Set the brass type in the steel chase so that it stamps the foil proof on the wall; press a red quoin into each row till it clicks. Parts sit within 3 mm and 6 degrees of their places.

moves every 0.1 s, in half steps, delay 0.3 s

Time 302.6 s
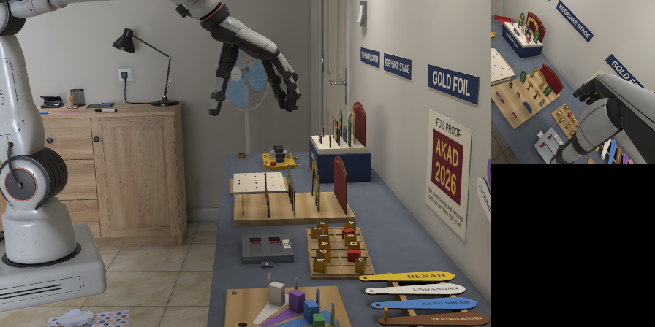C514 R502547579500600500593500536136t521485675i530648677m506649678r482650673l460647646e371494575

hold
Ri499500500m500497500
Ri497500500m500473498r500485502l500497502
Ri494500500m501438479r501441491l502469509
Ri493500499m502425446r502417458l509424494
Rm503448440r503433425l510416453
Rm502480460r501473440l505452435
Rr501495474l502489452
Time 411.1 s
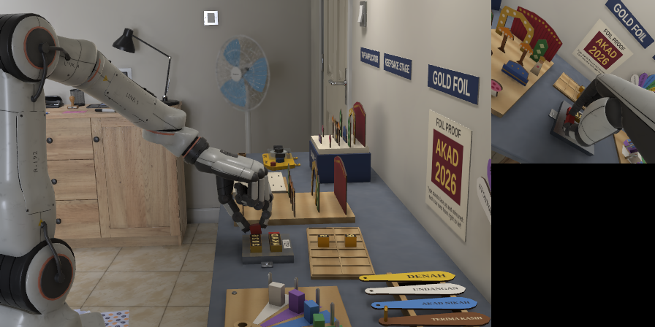C514 R502611571521598495598479499006t521548676i522587678m509564589r486561579l469560572e413509487

R499510493500506503500
R499510493
R499508493500502500500
R500506494
R500506497
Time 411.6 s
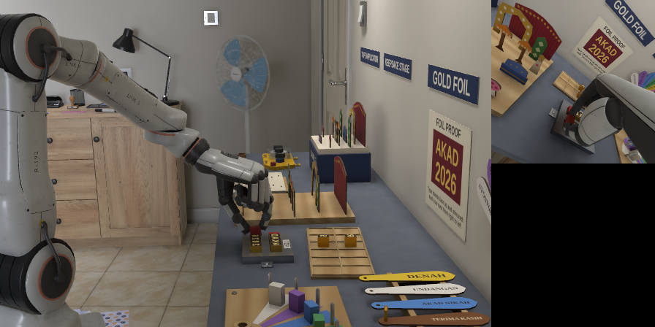C514 R502613571519598494598480497006t521548676i522587678m509564589r486561579l469560572e414509488

hold
R499502498
R496502498
R495502497
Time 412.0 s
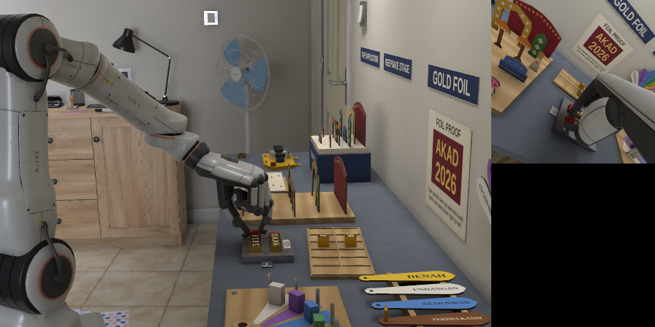C514 R502614570519598494598480496006t521548676i522587678m509564589r486561579l469560572e414510489

R496502498500500503500
R497502497501500504500
R500502497502500509500
R503504497504500515500
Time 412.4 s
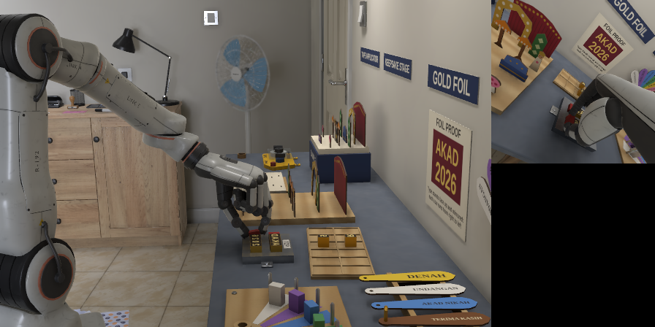C514 R501614570519598494598480496006t521549676i522587678m509564589r486561579l469560572e414510488

R506504498507500518500
R507502496509500516500
R505502496507500512500t503523492i505473490
R503502497505500506500
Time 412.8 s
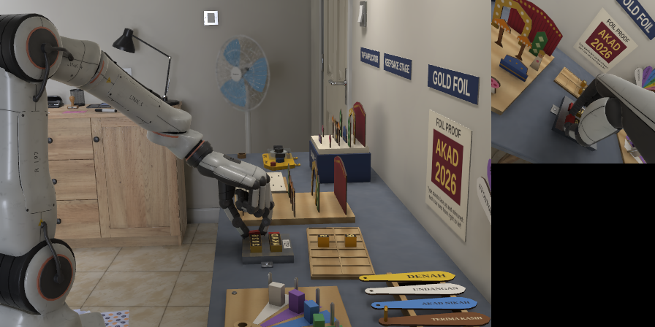C514 R501615570513599496599487495006t521549676i522588678m509564589r486561579l469560572e414510488

hold
R500500497
hold
hold
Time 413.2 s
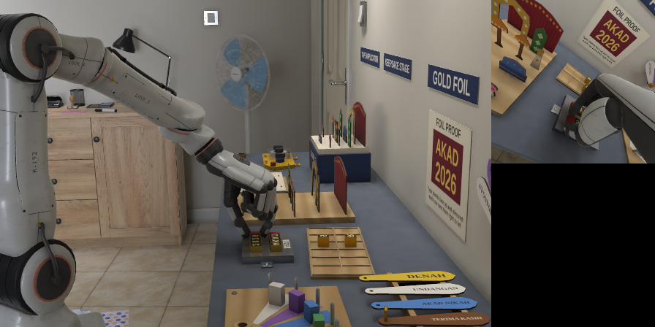C514 R502615570504600501600496495006t521549676i523588678m509564589r486561579l469560572e414509487

R500500500t501518494i502480493
R498500501t501506498i501493498
Rt500499500i501500500
R497500500i501501500
